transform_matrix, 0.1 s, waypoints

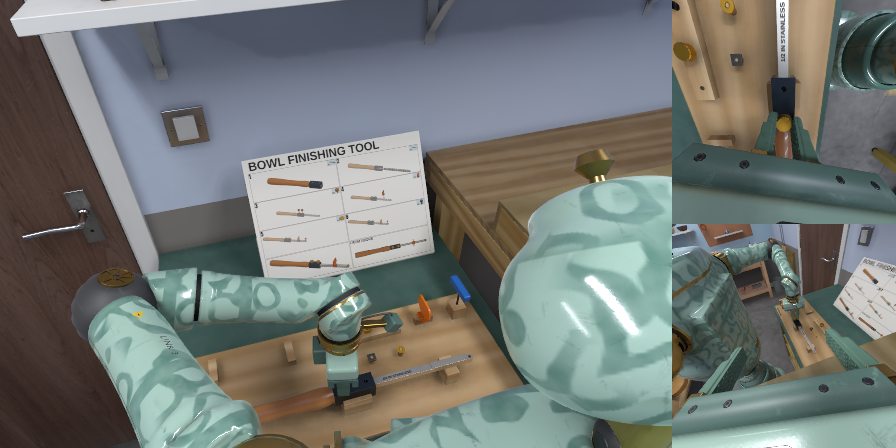R 310 -270 1268, 1 91 -40, 100 1 4, 110. L 361 172 944, 0 0 -100, -100 2 0, 20. Base. Camera -77 180 1664, 77 -2 -64, -5 -100 -3
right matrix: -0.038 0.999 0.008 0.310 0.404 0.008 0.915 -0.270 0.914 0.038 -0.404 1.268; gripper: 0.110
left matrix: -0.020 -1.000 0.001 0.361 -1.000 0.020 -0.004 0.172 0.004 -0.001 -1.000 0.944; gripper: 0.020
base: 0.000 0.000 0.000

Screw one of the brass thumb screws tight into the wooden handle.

right matrix: -0.039 0.999 0.010 0.309 0.403 0.007 0.915 -0.269 0.914 0.040 -0.403 1.269
left matrix: -0.472 -0.882 -0.001 0.362 -0.882 0.472 -0.003 0.173 0.004 0.000 -1.000 0.945; gripper: 0.000
